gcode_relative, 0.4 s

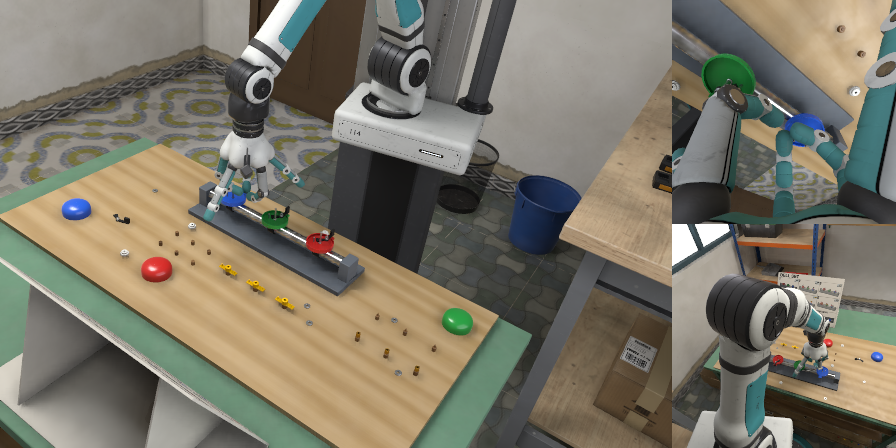R 450 -186 105, 0 1 -100, -48 -88 -1, 12, tips 0 -14 133, 112 -37 130, 8 12 133, -8 12 133, -112 -37 129. Base. Camera 1396 268 812, -78 -21 -58, -34 93 12

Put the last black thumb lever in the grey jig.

G91 G1 X41.2 Y-99.1 Z-0.1 A-0.4 B0.2 C-20.6 S12.7
